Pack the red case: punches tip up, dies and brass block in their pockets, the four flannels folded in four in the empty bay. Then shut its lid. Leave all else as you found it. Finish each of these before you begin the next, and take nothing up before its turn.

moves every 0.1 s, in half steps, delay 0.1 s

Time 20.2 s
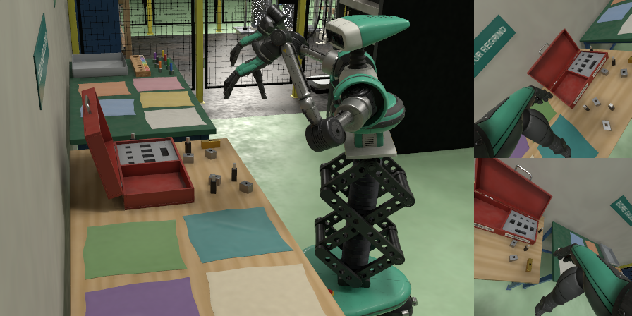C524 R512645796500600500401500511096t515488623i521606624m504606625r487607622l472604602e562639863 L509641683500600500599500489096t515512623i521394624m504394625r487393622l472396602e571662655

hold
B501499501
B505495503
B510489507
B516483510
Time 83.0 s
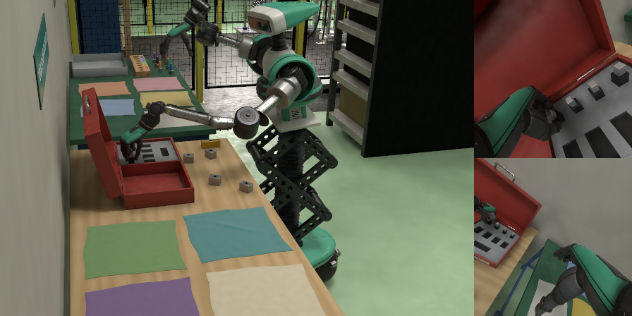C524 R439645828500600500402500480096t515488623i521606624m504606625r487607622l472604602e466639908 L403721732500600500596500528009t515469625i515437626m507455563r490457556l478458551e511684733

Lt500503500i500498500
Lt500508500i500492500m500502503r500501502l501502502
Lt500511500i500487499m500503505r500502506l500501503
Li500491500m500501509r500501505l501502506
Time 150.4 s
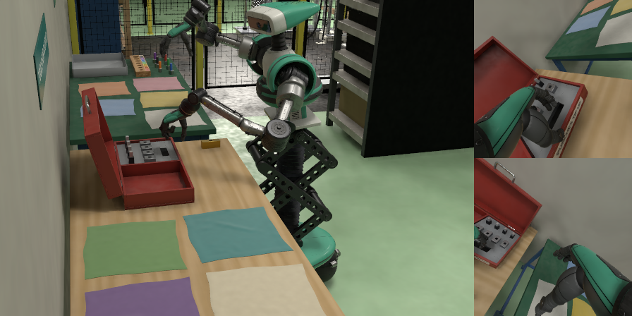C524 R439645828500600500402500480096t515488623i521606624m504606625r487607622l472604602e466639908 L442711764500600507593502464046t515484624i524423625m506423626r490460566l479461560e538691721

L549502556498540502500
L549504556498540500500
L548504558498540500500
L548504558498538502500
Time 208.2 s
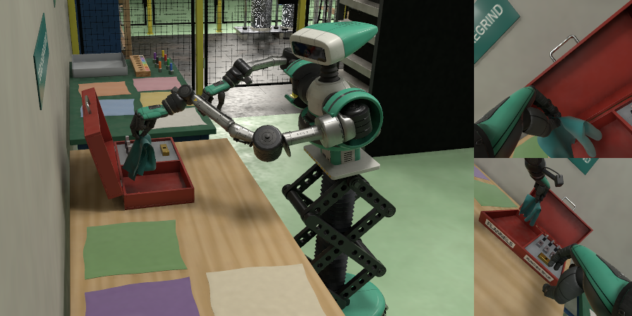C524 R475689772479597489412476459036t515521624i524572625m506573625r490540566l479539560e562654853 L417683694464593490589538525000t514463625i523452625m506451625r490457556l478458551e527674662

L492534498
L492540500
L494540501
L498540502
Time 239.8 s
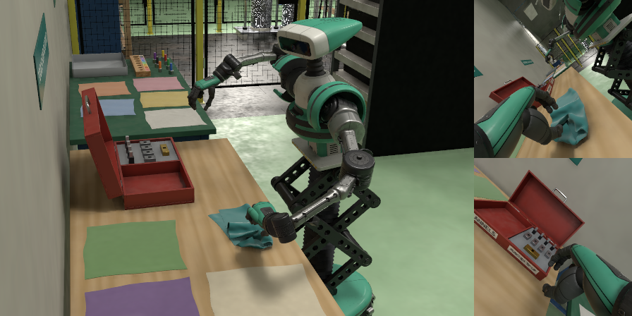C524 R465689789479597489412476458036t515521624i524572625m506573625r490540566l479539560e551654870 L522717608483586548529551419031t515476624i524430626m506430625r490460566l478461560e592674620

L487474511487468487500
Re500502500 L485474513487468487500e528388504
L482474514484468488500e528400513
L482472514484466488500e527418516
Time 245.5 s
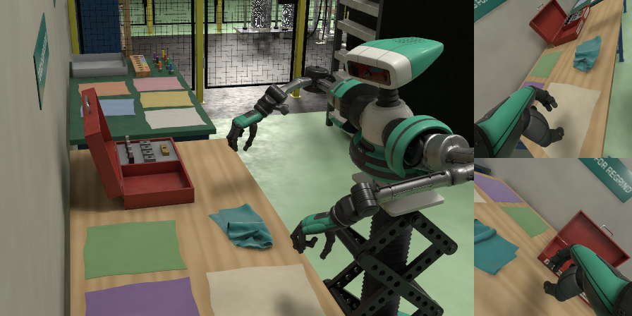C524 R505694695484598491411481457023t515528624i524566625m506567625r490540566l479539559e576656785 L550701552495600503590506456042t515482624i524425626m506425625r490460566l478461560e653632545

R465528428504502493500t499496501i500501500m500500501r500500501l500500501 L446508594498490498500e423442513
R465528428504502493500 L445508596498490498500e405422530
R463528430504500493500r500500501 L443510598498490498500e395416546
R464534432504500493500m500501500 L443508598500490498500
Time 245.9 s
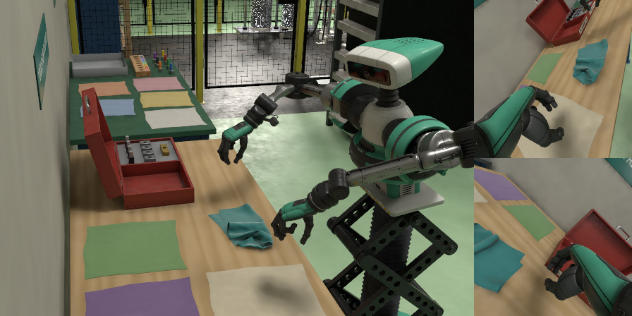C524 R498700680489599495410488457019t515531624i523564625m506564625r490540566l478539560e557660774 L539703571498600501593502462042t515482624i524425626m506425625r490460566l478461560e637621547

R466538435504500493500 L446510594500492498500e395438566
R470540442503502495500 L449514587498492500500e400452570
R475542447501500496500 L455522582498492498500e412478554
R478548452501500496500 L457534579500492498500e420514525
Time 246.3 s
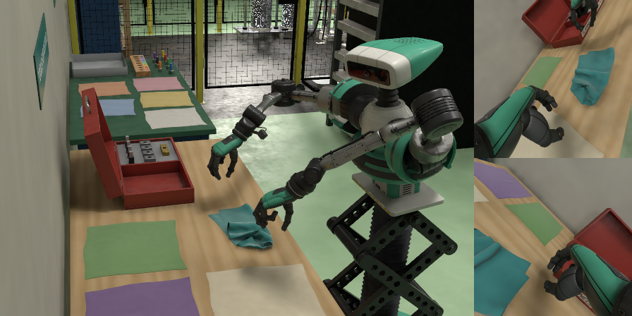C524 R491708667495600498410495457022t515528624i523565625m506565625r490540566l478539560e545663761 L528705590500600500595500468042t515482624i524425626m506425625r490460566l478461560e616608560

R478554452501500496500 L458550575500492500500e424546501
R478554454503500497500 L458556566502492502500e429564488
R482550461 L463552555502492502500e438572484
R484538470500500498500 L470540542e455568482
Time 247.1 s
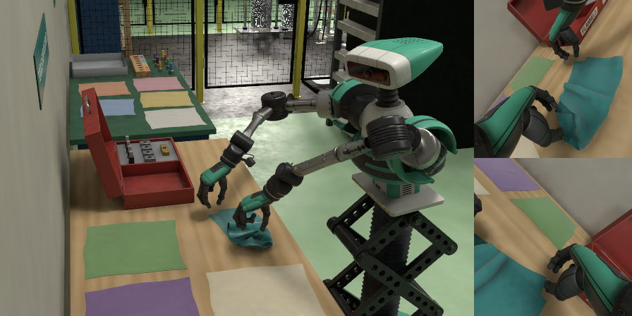C524 R485724653500600500410500457022t515528624i523565625m506565625r490540566l478539560e537671744 L515721612501600500597499476042t515482624i524425626m506425625r490460566l478461560e592627560

hold
hold
R502514500 L500518502e494524492
R502530498 L498536502e489544487
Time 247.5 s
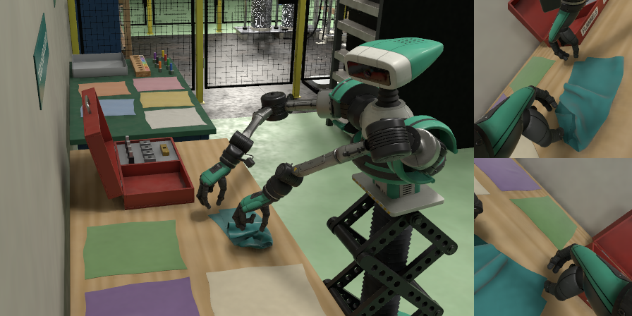C524 R484725652500600500410500457022t515528624i523565625m506565625r490540566l478539560e537670744 L514721613500600500597500476042t515482624i524425626m506425625r490460566l478461560e592627559

R504540499 L498548502e486546489
R504536499 L498544500e487536495
R502528500500500502500 L500536502500500502500e488528499
R502522500 L500526502e490524500
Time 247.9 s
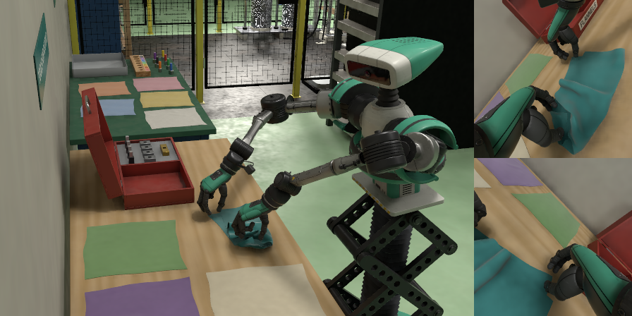C524 R485731652500600500410500457022t515528624i523565625m506565625r490540566l478539560e537673743 L514730613500600500597500476042t515482624i524425626m506425625r490460566l478461560e590635557

R502512500 L500514502
hold
hold
hold
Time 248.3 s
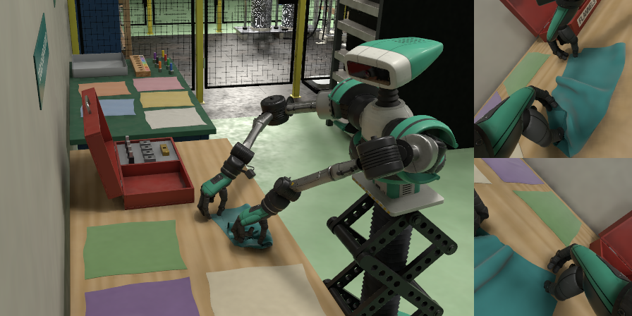C524 R485734652500600500410499457022t515528624i523565625m506565625r490540566l478539560e537674743 L514733613500600500597500476042t515482624i524425626m506425625r490460566l478461560e588638557

hold
hold
R500502500
hold
R500504500
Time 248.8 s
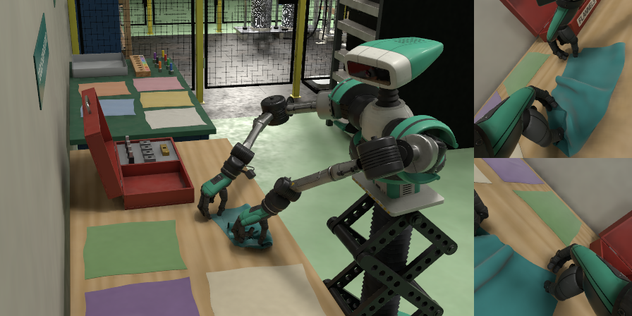C524 R485735652500600500410499457022t515528624i523565625m506565625r490540566l478539560e537674743 L514733613500600500597500476042t515482624i524425626m506425625r490460566l478461560e589638557

R500504500
Rt501500500
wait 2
Rt501505500i500497500m500495500
hold
Ri500496500m500495500
Rt500505500i500496500m500495500
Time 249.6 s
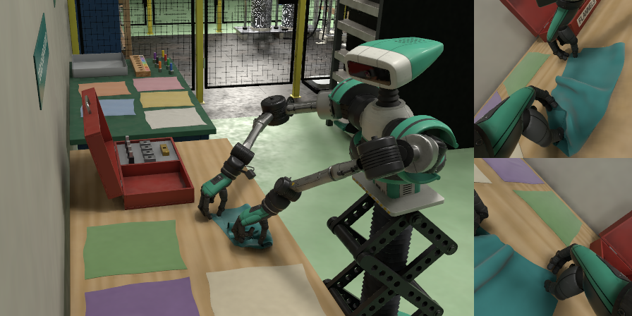C524 R485735652500600500410500457017t515531624i523563625m506562625r490540566l478539560e537674743 L514733613500600500597500476042t515482624i524425626m506425625r490460566l478461560e589638557

Rm500495500
Rt500504500i500496500m500495500
Rt500505500i500496501m500495500
Rt500505500m500495500
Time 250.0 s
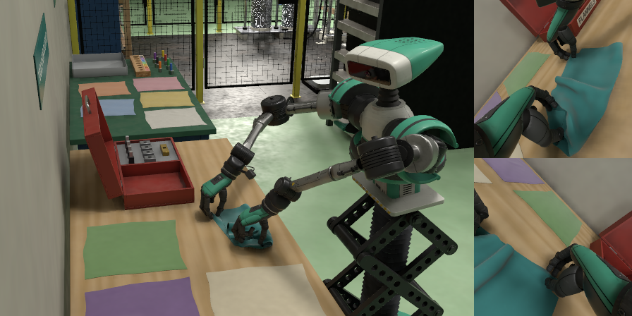C524 R485735652500600500410500457008t515534625i523559625m506556626r490540566l478539560e537674743 L514733613500600500597500476042t515482624i524425626m506425625r490460566l478461560e589638557

Rt500506500i500495500m500494500
Rt500506499i500493499m500494499
R500504502i500493499m500494499
Rt500502499i500494499
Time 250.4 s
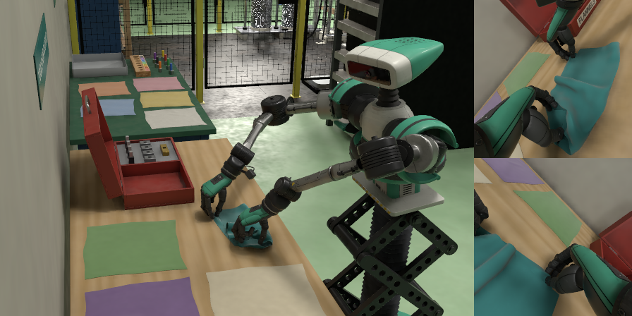C524 R485734652500600500410499457001t515537625i524554626m506552627r490540566l478539560e537674743 L514733613500600500597500476042t515482624i524425626m506425625r490460566l478461560e589638557

Ri500494499m500497499
Rt501515496i498495498m499493496r500500499l501500499
R502504502t502526491i496491496m499488493r500500497l501500497
Rt504534485i495487494m498484490
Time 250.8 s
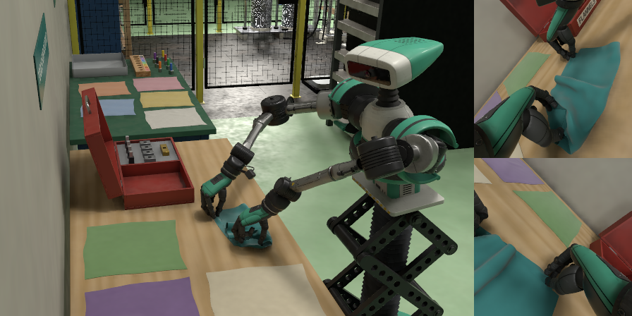C524 R485734652499600500410499457000t515536625i525550626m506551627r490540566l479539560e537674743 L514733613500600500597500476042t515482624i524425626m506425625r490460566l478461560e589638557

Rr500500497l501500497
R500504500t503533485i497485493r500500497l501500497
hold
Rr500500497l500500498
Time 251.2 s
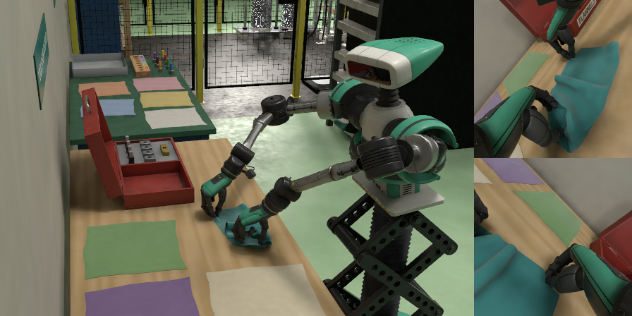C524 R485734652499600500410499457000t515538625i522550625m507551626r490540563l479539557e538674743 L514733613500600500597500476042t515482624i524425626m506425625r490460566l478461560e589638557

Rr500500497l500500498
Rl500500498
Rr500501497l500501498
hold
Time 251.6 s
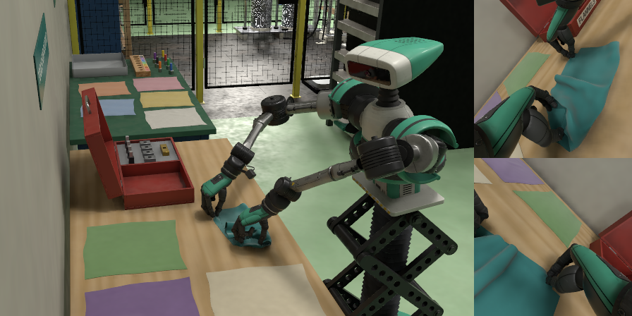C524 R485734652499600500410499457000t514538625i517550625m506551626r491540559l479539553e537674743 L514733613500600500597500476042t515482624i524425626m506425625r490460566l478461560e589638557

Rl500501499
Rr499501499l500501499
hold
Rr499501499l500501499
Rr500502499l500501499
Lt500496500i500504500m500503500
Lt500494500i500506500m500505500
Lt500494500i500506500
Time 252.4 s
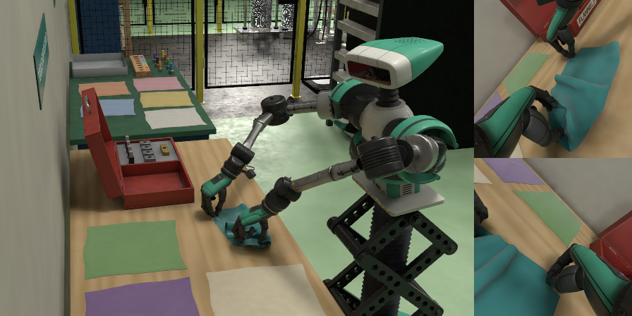C524 R485734652499600500410499457000t514538625i517550625m506550626r490543556l478542551e537674743 L514733613500600500597500476039t515480624i524427626m506426625r490460566l478461560e589638557

Lt500495500i500506500m500505500
Lt500496500i500506500m500505500
Lt500496500i500506500m500505500
Lt500496500i500506500m500505500
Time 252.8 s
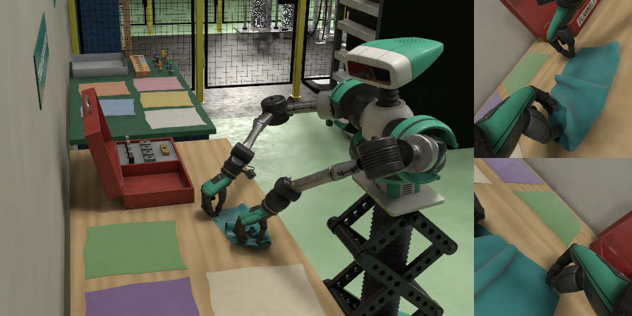C524 R485734652499600500410499457000t514538625i517550625m506550626r490543556l478542551e537674743 L514733613500600500597500476027t515474624i524434626m506432625r490460566l478461560e589638557

Lt500496500i500506500m500505500
Lt500496500i500506500m500505500
Lt500496500i500507500m500505500
Lt500495500i500507500m500505500
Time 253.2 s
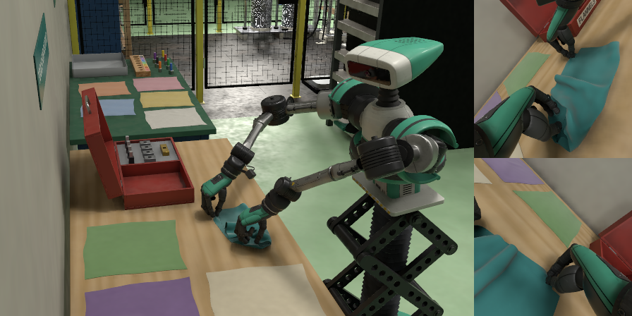C524 R485734652499600500410499457000t514538625i517550625m506550626r490543556l478542551e537674743 L514733613500600500597500476014t515469624i524442626m506439625r490460566l478461560e589638557

Lt500495500i500507499m500505500
Lt500495500i500507499m500505500
Lt500495500i500506499m500505500
Lt500495500m500505500
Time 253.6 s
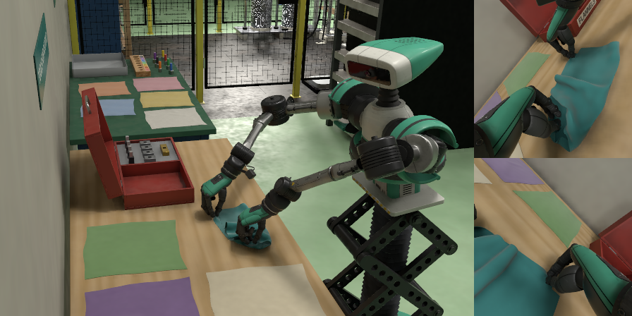C524 R485734652499600500410499457000t514538625i517550625m506550626r490543556l478542551e537674743 L514733613500600500597500476002t515464625i524450626m506445625r490460566l478461560e589638557

Lt500495500m500505500
Lt500494500m500505500
Lt500493500m500505500
Lt500493499i499502499
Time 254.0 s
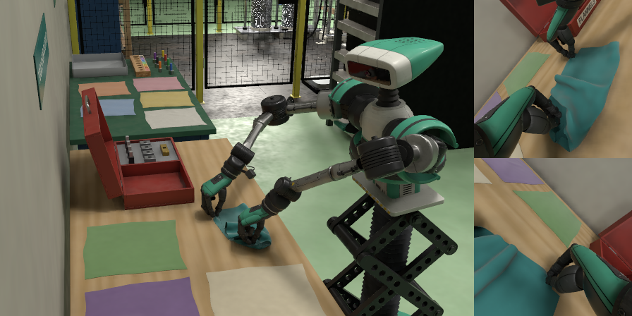C524 R485734652499600500410499457000t514538625i517550625m506550626r490543556l478542551e537674743 L514733613500600500597500476000t515460625i524451625m506450626r490460566l478461560e589638557

Lt501491497i498504499m500504498
Lt502476491i496511495m499512493r500500498l500499498
Lt504464483i494517492m498517489r500500497l501500497
Lt505461480i493518491m498518488r500500497l501499497
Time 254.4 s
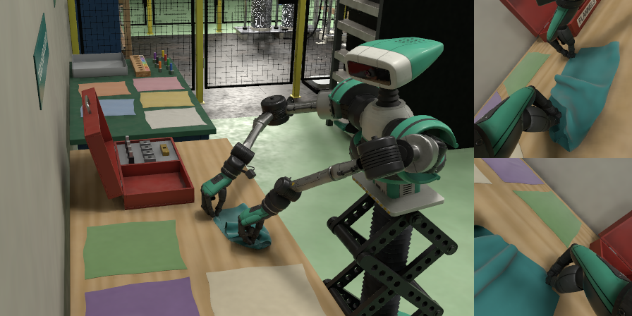C524 R485734652499600500410499457000t515538625i517550625m506550626r490543556l478542551e537674743 L514733613500600500597500476000t515458625i524452625m505452626r490460566l478461559e589638557

Li494516492r500500497l501499497
Lt505466482r500500497
Li493516492r500500497l500500498
Lr500500497l500500498
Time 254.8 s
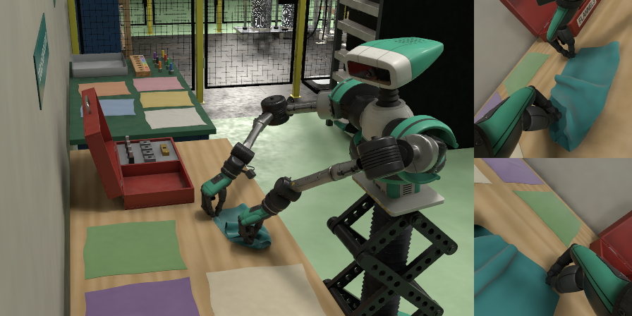C524 R485734652499600500410499457000t515538625i517550625m506550626r490543556l478542551e537674743 L514733613500600500597500476000t515453624i524453625m506454625r490460562l479460555e589638557

Ll500500498
Lr500499497l500499498
Ll500499498
hold
Lr500499499l500499499
Ll500499499
hold
Lr499499499
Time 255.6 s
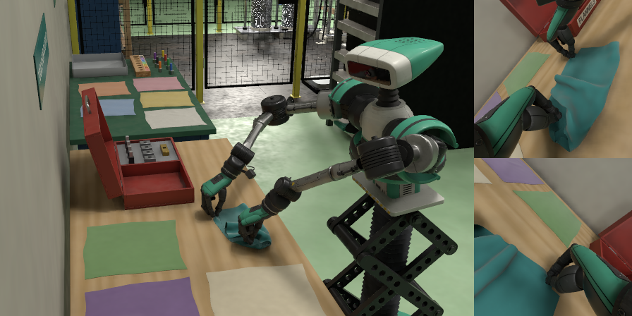C524 R485734652499600500410499457000t515538625i517550625m506550626r490543556l478542551e537674743 L514733613500600500597500476000t515453624i525453625m506454625r490458556l478458551e589638557

hold
Lr499499499
R500502500 L500494498
R500498500 L498486498498498500500
R500494500 L498478498498496500500r500499500
R500490500 L498472498500494500500
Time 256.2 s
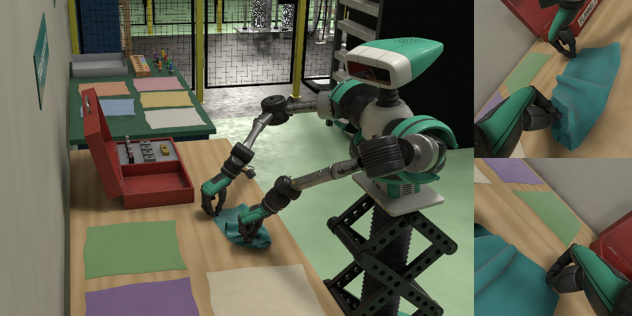C524 R485734652500600500410500457000t515538625i517550625m506550626r490543556l478542551e537674743 L514732613500600500597500477000t515453624i525453625m506454625r489458556l478458551e589637557

R500486500 L499470496
R500486500 L501472496500496498500t500503500i499498500m500496500l501501501
R500488500500502498500 L500476498500496498500t500504500i499496501r500502504l501502504
R500492502 L500482500r500502506l501502505
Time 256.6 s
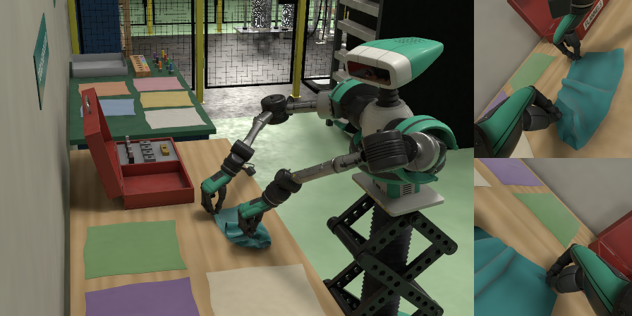C524 R485732652500600500410500457000t515538625i517550625m506549626r490543556l478542551e537673743 L514726612500600500598500480000t516454624i525451625m506452625r490457556l478458551e591634557

R500494500500500500500 L498490500500498500500t500491496i498505498m500504498r500501504l500501503
Lt501487495i498507497m499506497r500499497l500499498
Lt501494497i499504498m499502499r500499497l500499498
R500500500 Lt500501499i499501499m499499500l501499498
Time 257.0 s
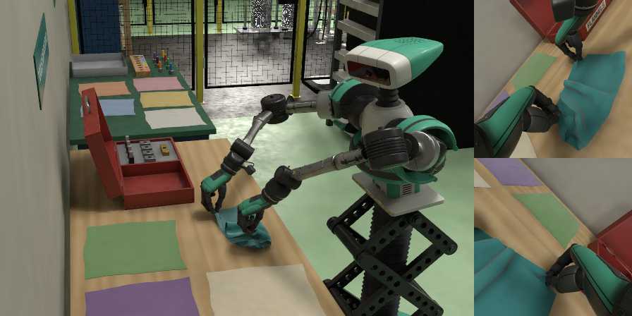C524 R485731652500600500410500457000t515538625i517550625m506549626r490543556l478542551e537673743 L513724612500600500598500482000t516453623i525449625m506451625r490458559l478459554e591632557

Li499501500
Lt500500499r500500501l501501501
Lr500501502
hold
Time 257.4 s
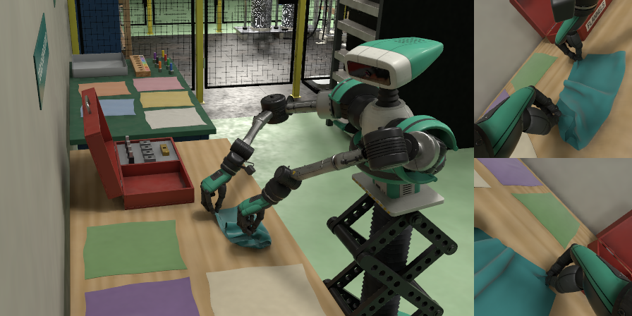C524 R485731652500600500410500457000t515538625i517550625m506549625r490543556l478542551e537673743 L513724612500600500598500482000t515455623i524449626m505450624r490458559l479460554e591632557

Lt501499500l500500501
hold
Lm500499501
Li500501499
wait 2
Lt500499499
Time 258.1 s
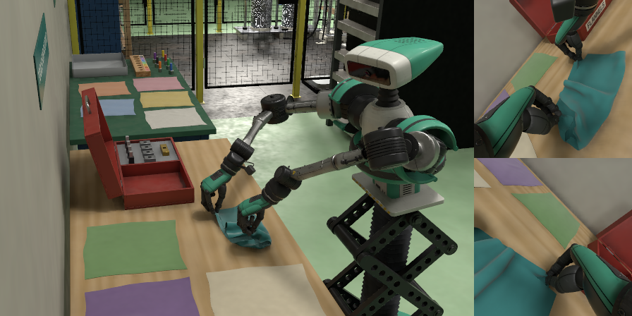C524 R485731652500600500410500457000t515538625i517550625m506549625r490543556l478542551e537673743 L513724612500600500598500482000t516455623i525449625m505450625r490459560l478460555e591632557

hold
hold
hold
Li500501500
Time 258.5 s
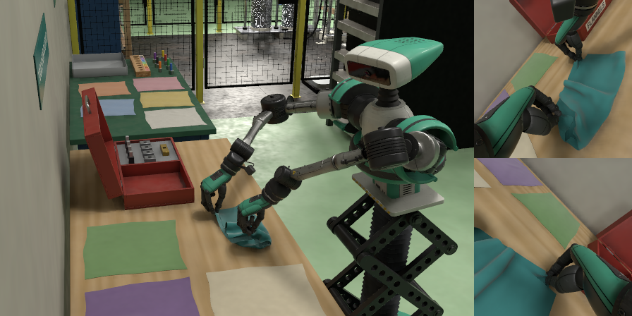C524 R485731652500600500410500457000t515538625i517550625m506549625r490543556l478542551e537673743 L513724612500600500598500482000t516455622i525449625m505450625r490459560l478460555e591632557

hold
hold
hold
hold
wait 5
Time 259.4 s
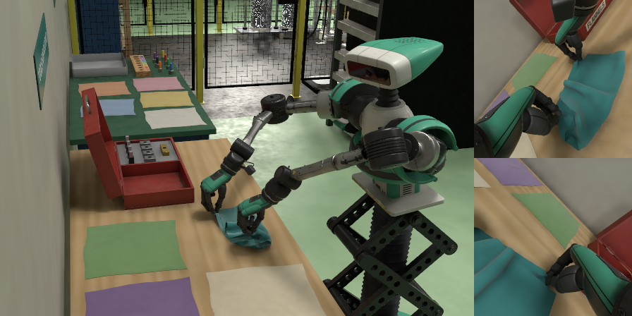C524 R485731652500600500410500457000t515538625i517550625m506549625r490543556l478542551e537673743 L513724612500600500598500482000t516455622i525448626m505450625r490459560l478460555e591632557

hold
hold
Li499502500
hold
hold
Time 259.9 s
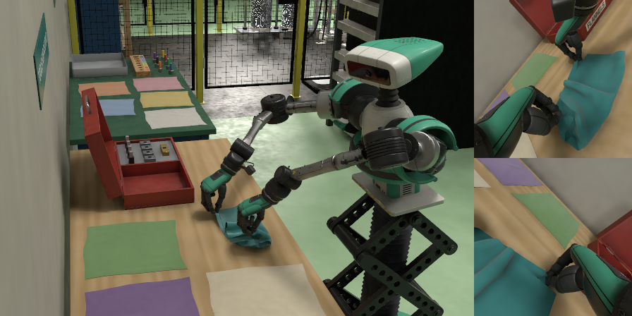C524 R485731652500600500410500457000t515538625i517550625m506549625r490543556l478542551e537673743 L513724612500600500598500482000t516455622i525448626m505450625r490459560l478460555e591632557

Li499502499
hold
hold
hold
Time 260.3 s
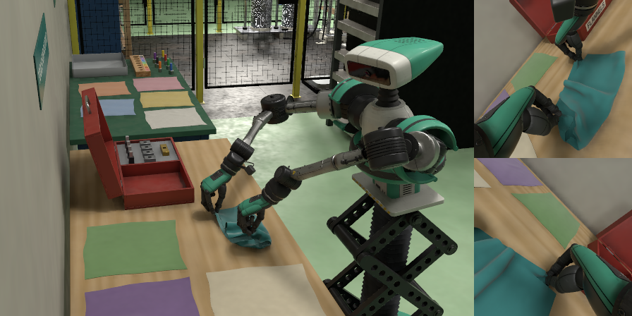C524 R485731652500600500410500457000t515538625i517550625m506549625r490543556l478542551e537673743 L513724612500600500598500482000t516456622i525449626m505450625r490459560l478460555e591632557

hold
hold
hold
hold
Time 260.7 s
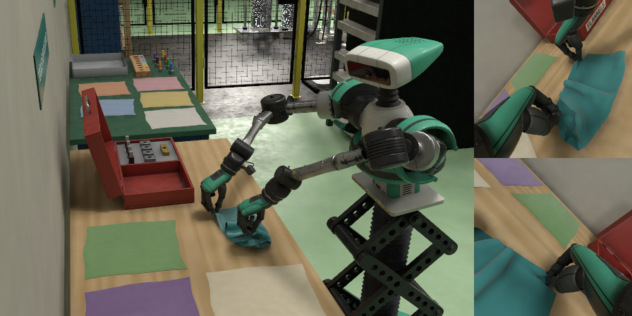C524 R485731652500600500410500457000t515538625i517550625m506549625r490543556l478542551e537673743 L513724612500600500598500482000t516455622i525449626m505450625r490459560l478460555e591632557

hold
hold
hold
hold
hold
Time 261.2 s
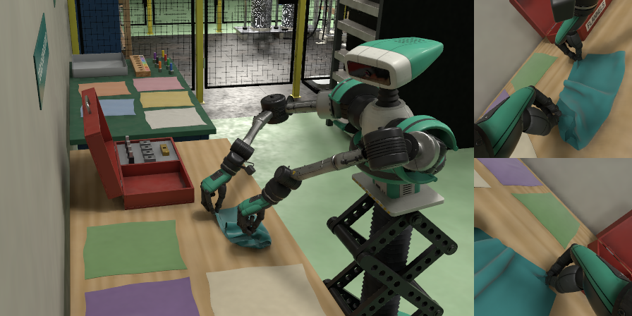C524 R485731652500600500410500457000t515538625i517550625m506549625r490543556l478542551e537673743 L513724612500600500598500482000t516455622i525449626m505450625r490459560l478460555e591632557

hold
hold
hold
hold
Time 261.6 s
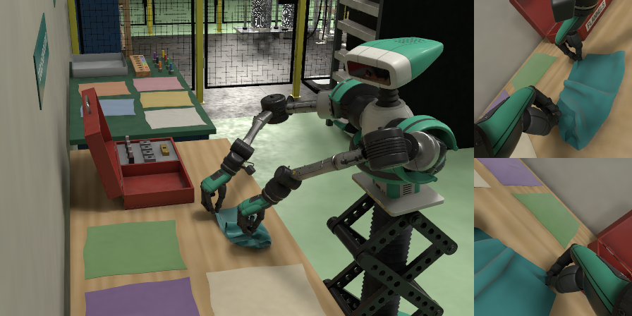C524 R485731652500600500410500457000t515538625i517550625m506549625r490543556l478542551e537673743 L513724612500600500598500482000t516455622i525449626m505450625r490459560l478460555e591632557

hold
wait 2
Lt500499500
hold
hold
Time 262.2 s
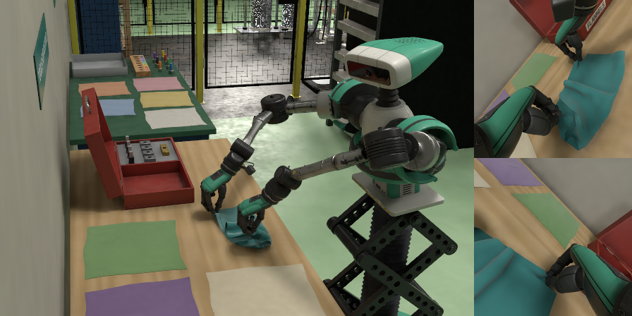C524 R485731652500600500410500457000t515538625i517550625m506549625r490543556l478542551e537673743 L513724612500600500598500482000t516455622i525449626m505450625r490459560l478460555e591632557

hold
hold
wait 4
Lm501500500
Lm501500500
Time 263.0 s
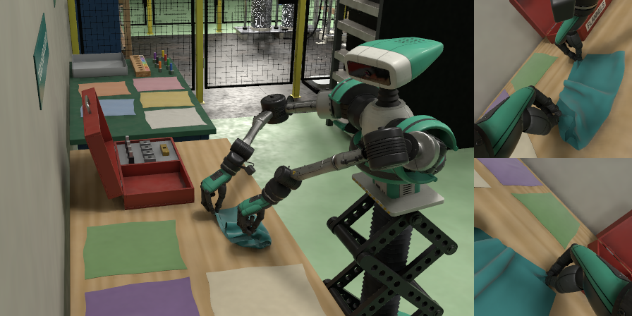C524 R485731652500600500410500457000t515538625i517550625m506549625r490543556l478542551e537673743 L513724612500600500598500482000t516455623i525449626m505450625r490459560l478460555e591632557

Lm500500499
Lm499500500
hold
hold
hold
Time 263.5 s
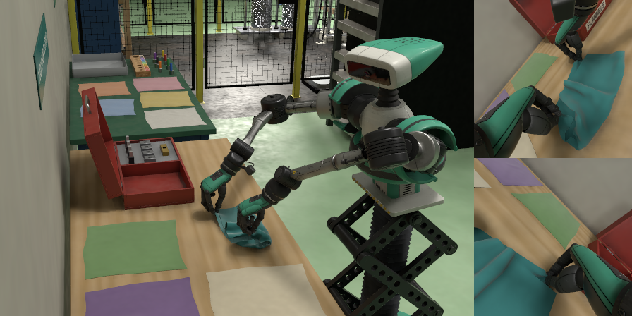C524 R485731652500600500410500457000t515538625i517550625m506549625r490543556l478542551e537673743 L513724612500600500598500482000t516455623i525448626m505450625r490459560l478460555e591632557

hold
hold
hold
hold
hold
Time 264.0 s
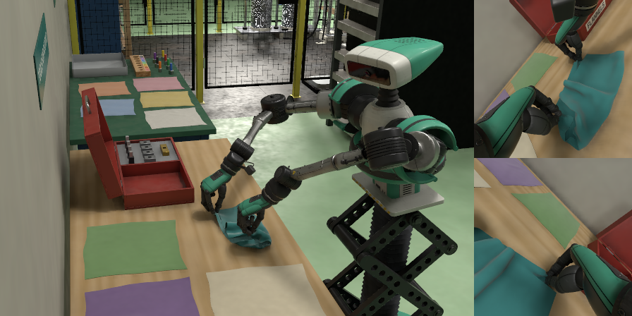C524 R485731652500600500410500457000t515538625i517550625m506549625r490543556l478542551e537673743 L513724612500600500598500482000t516455623i525448626m505450625r490459560l478460555e591632557

Lm501500500
hold
Lt500500499
hold
hold
hold
hold
hold
hold
hold
hold
hold
hold
hold
hold
hold
hold
hold
hold
hold
hold
hold
hold
hold
hold
hold
hold
hold
hold
hold
Li499502499
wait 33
Lt499499500m500501500
hold
hold
hold
hold
hold
hold
Lt500499499m500499500
hold
hold
hold
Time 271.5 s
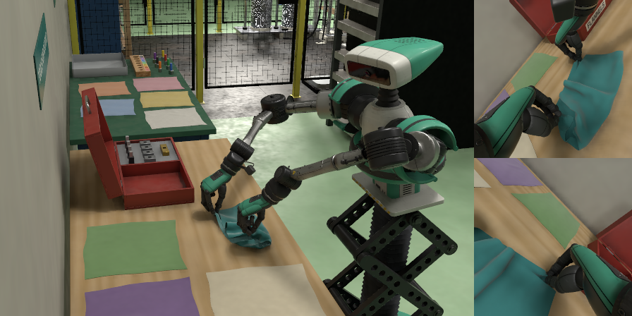C524 R485731652500600500410500457000t515538625i517550625m506549625r490543556l478542551e537673743 L513724612500600500598500482000t516457622i524449625m505451625r490459560l478460555e591632557

hold
hold
hold
hold
hold
hold
Lm500501500
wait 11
Lt500499500
hold
hold
hold
hold
hold
hold
hold
hold
Lm500499500e501508496
Le506530483
Le510546474
Le514556473
Le512556476
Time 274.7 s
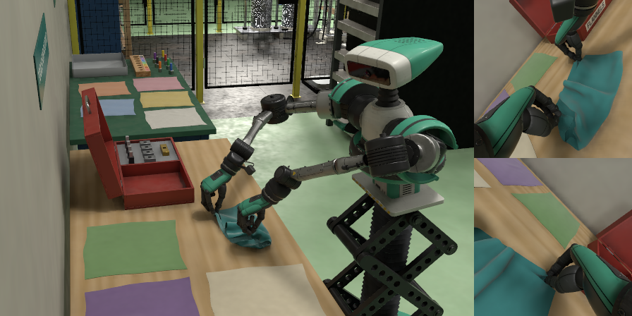C524 R485731652500600500410500457000t515538625i517550625m506549625r490543556l478542551e537673743 L513724612501600500598499482000t516457622i524449625m505450625r490459560l478460555e592637555

Le510544482
hold
hold
Lm500501500
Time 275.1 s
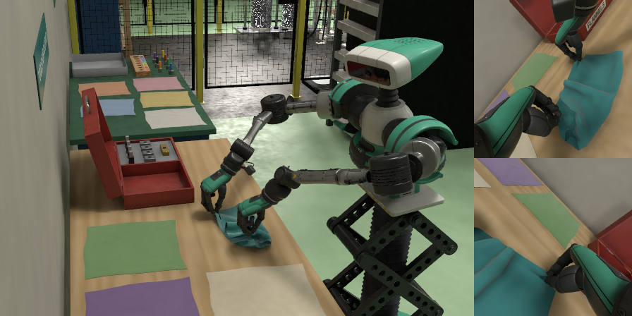C524 R485731652500600500410500457000t515538625i517550625m506549625r490543556l478542551e537673743 L513724612501600500598499482000t516456622i524449625m505450625r490459560l478460555e594645551

hold
hold
hold
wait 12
L507482487500508500500e513484495
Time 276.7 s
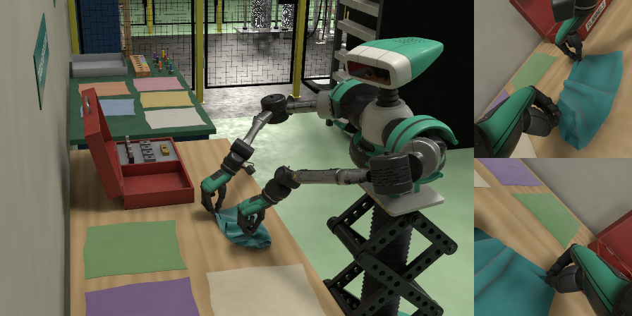C524 R485731652500600500410500457000t515538625i517550625m506549625r490543556l478542551e537673743 L513724612500600500598499482000t516457622i524449625m505451625r490459560l478460555e594645551

L514462474500516500500t500505501i501497501m500495501r500500502l500500501e532462487
L523438454500526502500t499515501i502489501m500486501r500501503l500500502e557442482
L529426445500532502500t499522501i501483501m500483501r500502504
L527428445502532500500i501485499m500484500l500500502
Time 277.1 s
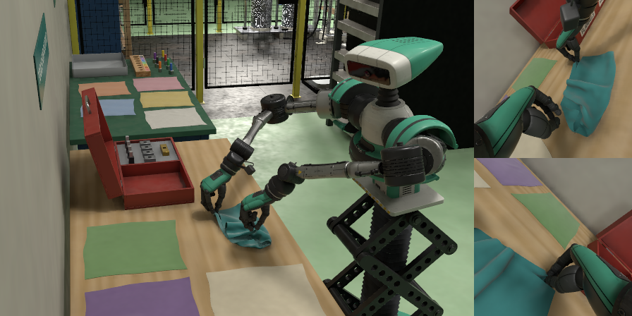C524 R485731652500600500410500457000t515538625i517550625m506549625r490543556l478542551e537673743 L517716605500600499595500469007t515465623i526443626m505442626r490459562l478460556e600639549

L523436454502528498500t500509500i499490499r500500502
L516452465500522498500i498496499l500500502
L512466474500516500500m501499500r500499501
L507482487t500499501r500500501
